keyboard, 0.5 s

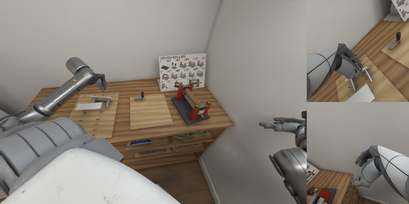R 466 381 241, -11 70 70, 99 1 15, 50, tips 13 18 134, 25 84 135, 6 84 136, -11 84 132. L -337 491 581, -1 100 -6, -8 -6 -99, 0, tips 17 -41 134, 25 -57 135, 6 -58 135, -11 -62 132. Base. Head 36 47. Camera 688, 0 73 68, 100 0 0

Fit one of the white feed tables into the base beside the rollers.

R> x1 L> a70 f21 s36 i1 q6 l1 z35 thumb -4 17 0 index 0 -21 0 middle 0 -19 0 ring 0 -17 0
